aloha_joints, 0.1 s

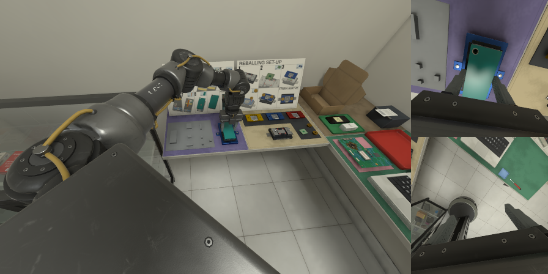R joints -21 146 28 91 -83 51 119, 462 -434 1227, 0 0 -100, 0 -100 0, 110. L joints 89 22 -116 62 -66 11 -4, 628 277 792, 0 1 -100, 68 -73 -1, 59. Torso joints 701. Base. Head 37 51. Camera 111 45 1391, 50 38 -77, 60 -80 0
[1.550, 0.380, -2.027, 1.088, -1.151, 0.190, -0.071, 0.54, -0.364, 2.556, 0.496, 1.582, -1.450, 0.891, 2.082, 1.00, 0.701, 0.000, 0.000, 0.000, 0.649, 0.885]

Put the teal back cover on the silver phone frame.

[1.542, 0.378, -2.027, 1.084, -1.144, 0.185, -0.071, 0.48, -0.364, 2.555, 0.495, 1.581, -1.450, 0.891, 2.080, 1.00, 0.701, 0.000, 0.000, 0.000, 0.647, 0.885]
